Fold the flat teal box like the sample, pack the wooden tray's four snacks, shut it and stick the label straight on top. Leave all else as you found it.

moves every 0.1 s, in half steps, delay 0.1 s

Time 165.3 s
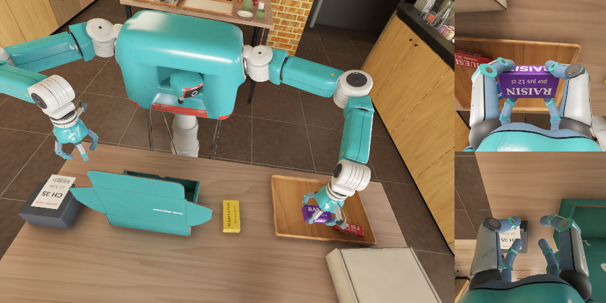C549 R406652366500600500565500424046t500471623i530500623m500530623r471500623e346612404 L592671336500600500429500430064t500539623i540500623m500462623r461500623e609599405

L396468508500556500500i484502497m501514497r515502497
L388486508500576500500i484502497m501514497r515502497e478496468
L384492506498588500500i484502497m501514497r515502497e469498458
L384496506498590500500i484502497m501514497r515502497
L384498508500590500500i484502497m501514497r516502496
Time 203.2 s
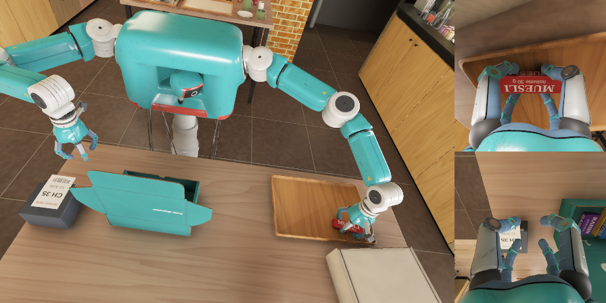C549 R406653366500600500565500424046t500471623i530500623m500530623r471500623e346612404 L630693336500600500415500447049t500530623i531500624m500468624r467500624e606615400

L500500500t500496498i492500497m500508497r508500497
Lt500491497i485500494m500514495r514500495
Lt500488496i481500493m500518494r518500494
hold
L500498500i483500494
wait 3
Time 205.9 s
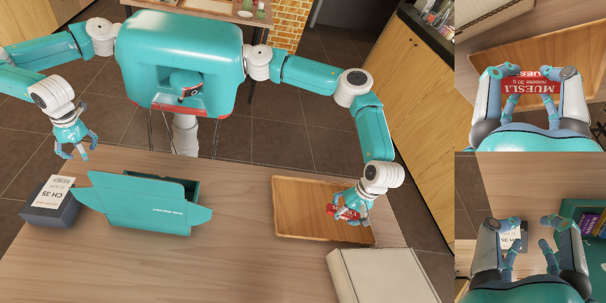C549 R406652366500600500565500424046t500471623i530500623m500530623r471500623e346612404 L609668337500600500409500459046t500529623i529500623m500470623r469500623e610598408

L376494506500552500500
L374496506502556500500
L376498506502556502500
L376498506500556502500e475498464
L376498508500556500500e471500460
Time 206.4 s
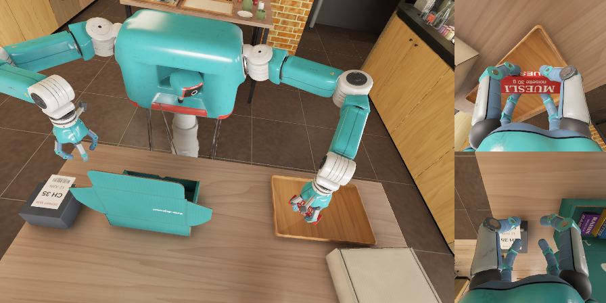C549 R406653366500600500565500424046t500471623i530500623m500530623r471500623e346612404 L579668337500600500400500504046t500529623i529500623m500470623r469500623e608598404

L376496508500556500500
L376496506500556502500
L376498506500554502500
L374498508500554500500
L376498508500550500500
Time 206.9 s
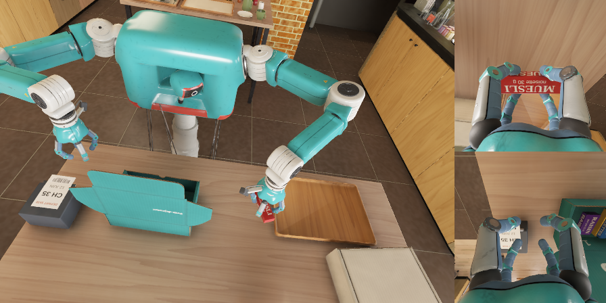C549 R406653366500600500565500424046t500471623i530500623m500530623r471500623e346612404 L541668339500600500418500558046t500529623i529500623m500470623r469500623e594601387

L378498510500542502500e429508445
L380496510500530502500e421504447
L382496510500520500500
L382498512500512500500
L382496514
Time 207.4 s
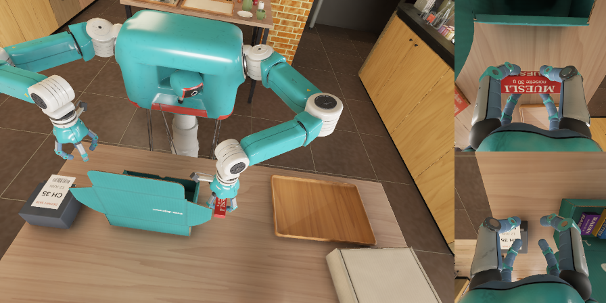C549 R406653366500600500565500424046t500471623i530500623m500530623r471500623e346612404 L512668340501600500436500577046t500529623i529500623m500470623r469500623e578602376

L382496516
L382496516
L380498514
L380498514
L386500514
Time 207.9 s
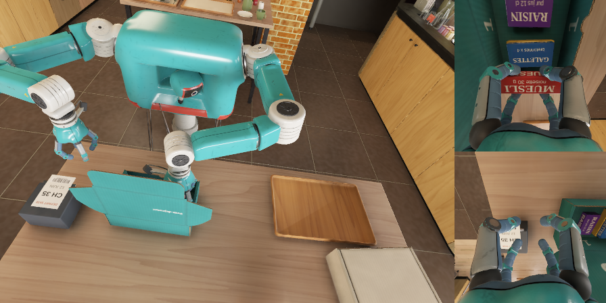C549 R406653366500600500565500424046t500471623i530500623m500530623r471500623e346612404 L479668344500600500437500577046t500529623i529500623m500470623r469500623e551605367

L394504514
L422528511
L454550507
L480560504500500502500
L494556502
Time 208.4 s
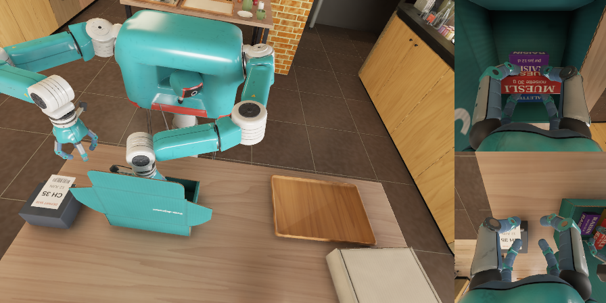C549 R406653366500600500565500424046t500471623i530500623m500530623r471500623e346612404 L458677346500600500437500577046t500529623i529500623m500470623r469500623e526612369

L500542502
L502526502
L502518502
L500514502
L500508502
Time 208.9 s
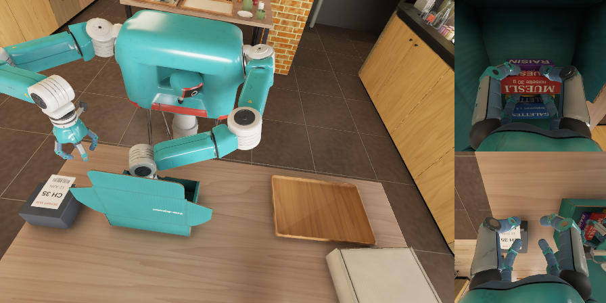C549 R406653366500600500565500424046t500471623i530500623m500530623r471500623e346612404 L458685346500600500437500577046t500529623i529500623m500470623r469500623e525616369

Lt500489496i484499495m501516495r516499495
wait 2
L500500502t500494498i492500498m501508498r508500498
L500498502t500501500i499500500m500501500r501500500
Lt500502500i501500500m500499500r499500500
Lt500503500i502500500m500497500r497500500
Lt500503500i503500500m500496500r496500500
Lt500508500i508500500m500491500r491500500
Lt500510500i511500499m500488500r489500500
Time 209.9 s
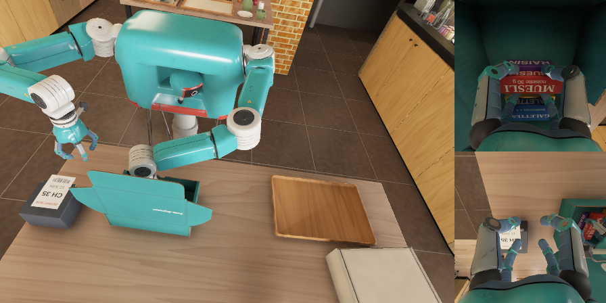C549 R406653366500600500565500424046t500471623i530500623m500530623r471500623e346612404 L458686346500600500437500577052t500533623i532500623m500468622r467500623e525616370

R502494498 L502490502t500508500i512500499m500488500r488500500
R506474484500500496500 L502452504t500504500i507500499m500491500
R512454468500500492500 L506410506500498500500t500499500i500500501m500500501r501500500
R515444462498502492500e516464482 L526394508500486500500m500504500r504500500
R517446460498502492500 L550400511502474502500t500496500i496500500
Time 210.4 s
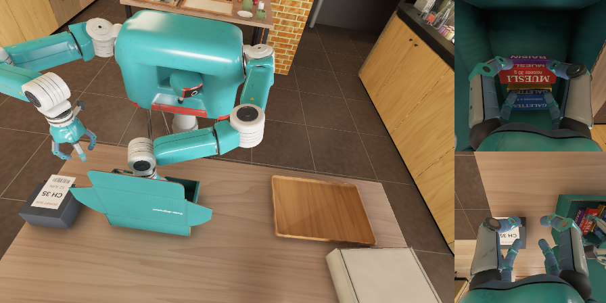C549 R407646361504600500565498424046t500471623i530500623m500530623r471500623e348608401 L459674347500600500435500576072t500541623i543500623m500456623r456500623e530608368

R515448460500502492500e520468480 L576410513502462504500t500496500i495500500m500505500r505500500
R515452460500500492500 L594416513504452506500t500495500i495500500m500505500r505500500
R513456462498500494500 L598420510504446506500t500496500i495500500r505500500
R513460464498502494500 L596424507504442504500t500495500i495500500m500505500r505500500
R511468464498502494500 L588432499506440504500i495500500m500505500r505500500e586458523
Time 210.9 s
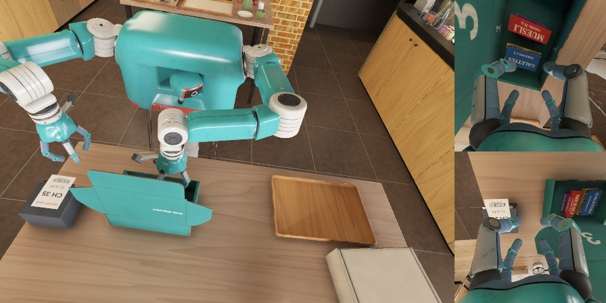C549 R411635351510600499564493423046t500471623i530500623m500530623r471500623e353602397 L478653349495600500412495548060t500536623i537500623m500462623r462500623e552598368

R509476464 L576440489508436504500t500497500i496500500r505500500
R509482466500500498500 L566448479508432504500r503500500
R509488466500500498500 L562454473508428504500t500494499i492500498m500508498r508500498
R508492468 L558454469508428502500t500499500i498500500m500501500r501500500
R506496468 L554456467510430502500t500496499i493500499m500506499r507500499
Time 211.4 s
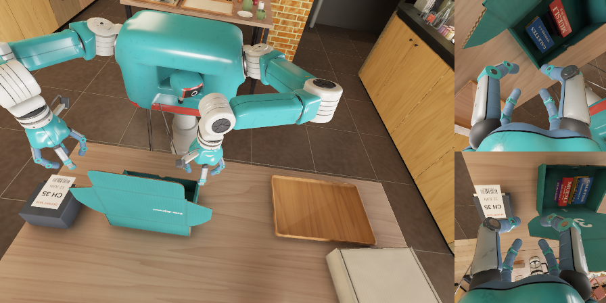C549 R414629339513599499563491423046t500471623i530500623m500530623r471500623e362599391 L500637344489599501402490481047t500530623i530500622m500470622r470500622e573588376

R506500468 L543462463508438504500t500501501i501500501m500500501r500500501
R508500468 L529472456506450502500t500497500i496500500m500503500r503500500
R508500470 L509484448504466500500t500501501i502500501m500499501r498500501
R506502470 L491492440502480500500
R504504480 L479500434
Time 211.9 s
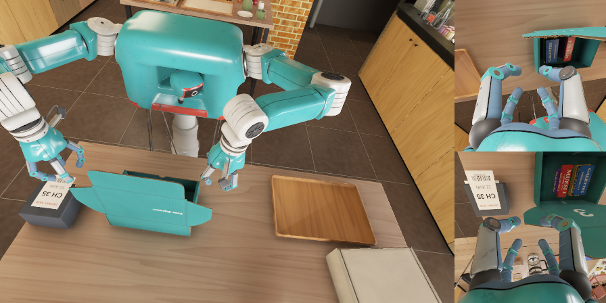C549 R416630331513599499563491423046t500471623i530500623m500530623r471500623e369599387 L508629332487599502422490438043t500528623i527500623m500471623r472500623e571586375

R504502492 L475506436i502500500
R502502500 L481510462498500500500
R502504502500500498500 L492508490
L500504502
hold
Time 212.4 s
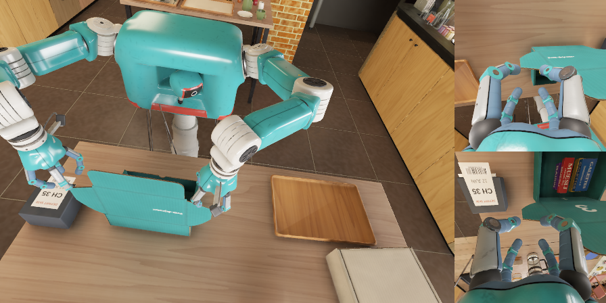C549 R417631328514599499563490423046t500471623i530500623m500530623r471500623e370600386 L504631321487599501423490437045t500529623i530500623m500471623r470500623e563588372

hold
hold
R506534504500502500500 L498534504500498500500
R512570504498504500500i498500499m500499500r502500499 L494570504500496500500t500499500i499500500m500501500r501500500
R512574502t500504499i493500498m500494499r507500498 L490574502
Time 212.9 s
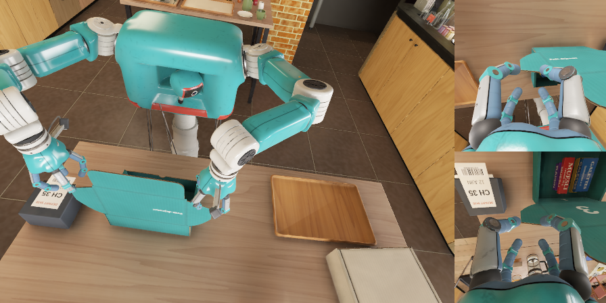C549 R418639328514599498562490422046t500471623i530500623m500530623r471500623e369604386 L503640321487599501424490436045t500529623i530500623m500471623r470500623e563592371

R508552500t500503500i496500500m500497500r504500500 L492552502t500495500i496500500m500504500r504500500
R504526502t500504500i496500500m500496500r504500500 L496526504t500495500i495500500m500505500r505500500
R502506504t500503501i497500501m500496501r503500501 Lt500494500i495500500m500505500r505500500
Rt500504500i496500500r504500500 L500498502t500494500i495500500m500505500r505500500
Rt500504500i496500500m500495500r505500500 Lt500495500i495500500m500505500r505500500
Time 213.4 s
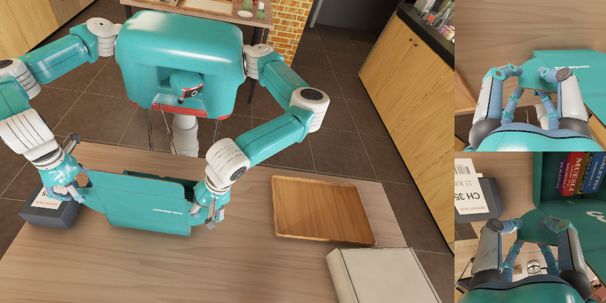C549 R419647328514599498562489422036t500475623i524500623m500525623r476500623e369608386 L502647321486599501424490436034t500523623i525500623m500476623r475500623e563595371

Rt500505500i495500500m500494500r505500500 Lt500495500i495500500m500505500r505500500
Rt500505500i495500500m500494500r505500500 Lt500495500i495500500m500505500r505500500
Rt500505500i495500500m500495500r505500500 Lt500495500i495500500m500505500r505500500
Rt500505500i495500500m500494500r505500500 Lt500495500i495500500m500505500r505500500
Rt500505500i495500500m500494500r505500500 Lt500495500i495500500m500505500r505500500
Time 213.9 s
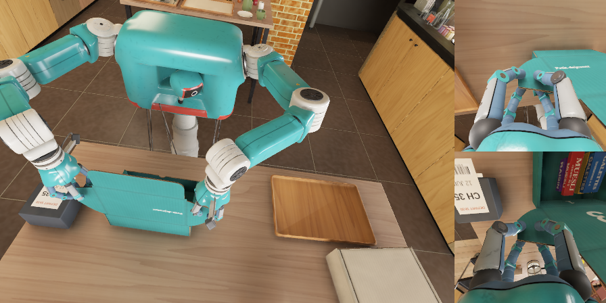C549 R419647328514599498562489422022t500482623i518500623m500518623r483500623e369608386 L502647321486599501424490436020t500516623i518500623m500482623r482500623e563595371

Rt500505500i495500500m500494500r505500500 Lt500495500i494500500m500505500r505500500
Rt500505500i495500500m500494500r505500500 Lt500494500i494500500m500505500r506500500
Rt500505500i495500500m500494499r505500500 Lt500494500i494500500m500506500r506500500
Rt500505500i495500500m500494500r505500500 Lt500499500i494500500m500506500r506500500
Rt500505500i494500500m500494500r506500500 Lt500501499i494500499m500506499r506500499
